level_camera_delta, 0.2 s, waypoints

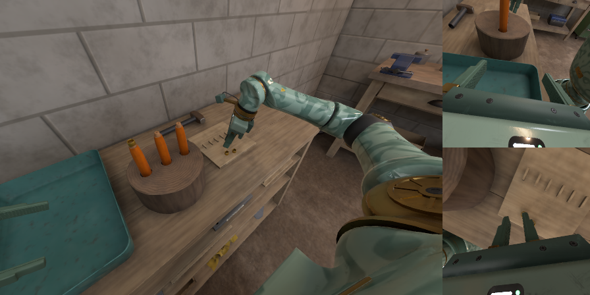R 23 373 433, -35 93 5, 18 2 98, 25. L -340 316 108, 73 42 54, 58 3 -82, 110. Base. Head -36 43. Camera 464, 0 68 73, 100 0 0

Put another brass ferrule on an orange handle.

R512526511500501497500 L500501500 B500500500
